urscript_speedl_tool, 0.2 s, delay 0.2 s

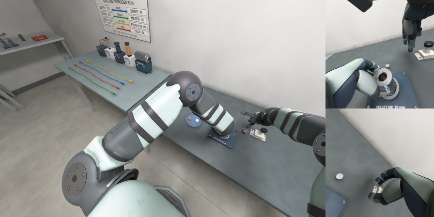R 482 508 336, -2 100 3, 70 -1 71, 31, tips 13 17 105, 20 61 105, 5 61 105, -8 34 56. L 353 537 317, 50 86 -8, -16 0 -99, 42, tips 12 -12 105, 17 -67 105, 2 -66 106, -11 -59 102. Camera 610, 0 75 66, 100 0 0

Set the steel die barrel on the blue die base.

speedl(in_tool([0.000, 0.000, 0.000, 0.00, 0.00, 0.00]), a=5) # right
rq_move(155) # right
set_thumb([0.000, 0.000, 0.000]) # right
set_index([0.000, 0.000, 0.000]) # right
set_middle([0.000, 0.000, 0.000]) # right
set_ring([0.000, 0.000, 0.000]) # right
speedl(in_tool([-0.015, 0.001, 0.024, 0.00, 0.00, 0.00]), a=5) # left
rq_move(168) # left
set_thumb([0.000, 0.000, 0.000]) # left
set_index([0.000, 0.000, 0.000]) # left
set_middle([0.000, 0.000, 0.000]) # left
set_ring([0.000, 0.000, 0.000]) # left
